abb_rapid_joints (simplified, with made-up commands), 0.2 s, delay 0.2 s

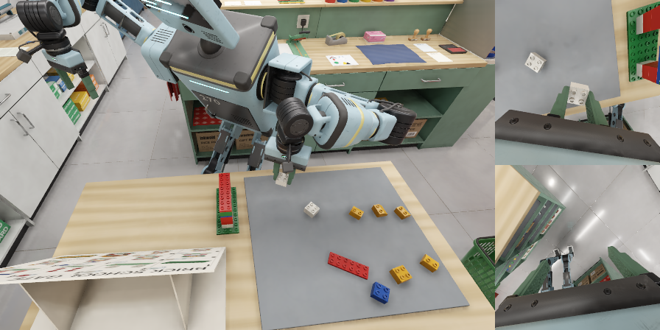R joints 13 132 37 108 131 -87 38, 433 -313 221, 0 0 -100, 0 -100 0, 110. L joints 129 85 -78 133 -76 103 56, 349 371 91, 1 0 -100, 11 -99 0, 31. Torso joints 334. Base. Camera 789 495 625, -60 -33 -73, -49 87 0
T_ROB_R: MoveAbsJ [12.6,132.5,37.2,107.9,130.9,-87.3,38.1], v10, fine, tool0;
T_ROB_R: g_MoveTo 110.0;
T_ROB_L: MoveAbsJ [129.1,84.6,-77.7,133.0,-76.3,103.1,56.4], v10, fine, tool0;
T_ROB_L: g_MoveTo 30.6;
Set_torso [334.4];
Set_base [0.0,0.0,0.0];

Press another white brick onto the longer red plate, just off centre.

T_ROB_R: MoveAbsJ [12.5,132.4,37.2,108.0,130.8,-87.1,38.1], v10, fine, tool0;
T_ROB_L: MoveAbsJ [133.8,67.8,-80.1,120.6,-75.1,105.7,73.8], v400, fine, tool0;
T_ROB_L: g_MoveTo 0.6;
Set_torso [335.5];
Set_base [0.1,-0.1,0.0];
